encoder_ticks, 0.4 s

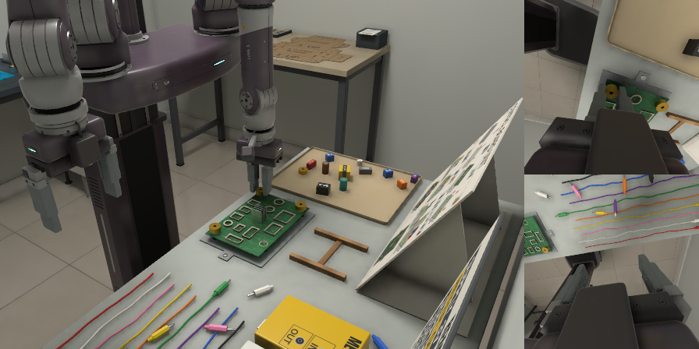R joints 45 16 28 108 0 29 -45, 299 -428 244, 0 1 -100, 0 -100 -1, 94. L joints -36 37 53 90 -152 0 -73, 297 15 43, 0 0 -100, 99 15 0, 22. Torso joints 823. Base. Camera 833 -739 606, -50 71 -50, 82 57 -2
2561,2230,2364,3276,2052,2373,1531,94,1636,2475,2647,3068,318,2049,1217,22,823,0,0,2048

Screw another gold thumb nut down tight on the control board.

2560,2230,2364,3276,2052,2373,1532,94,1637,2472,2654,3063,157,2051,776,18,823,0,0,2048
